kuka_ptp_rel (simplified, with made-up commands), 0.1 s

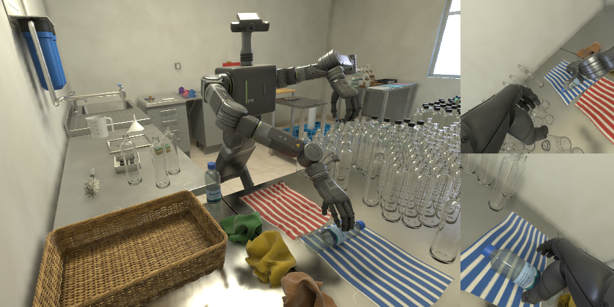R joints 79 22 -108 62 41 -46 81, 669 -170 92, 14 -2 -99, 98 -17 14, 88, tips 15 -5 124, 21 99 126, 4 98 125, -12 99 121, -27 95 107. L joints 102 31 -88 104 69 -77 63, 503 52 363, 1 0 -100, -98 22 -1, 46, tips 15 -17 124, 21 -77 125, 4 -77 125, -13 -77 122, -28 -79 109. Torso joints 362. Base. Camera 1023 -813 604, -77 52 -38, 57 82 -4

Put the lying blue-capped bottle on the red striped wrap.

R: PTP_REL {A1 -0.37, A2 -0.31, A3 0.01, A4 -0.87, A5 0.00, A6 0.51, A7 -0.19}
L: GRIP(46.0)
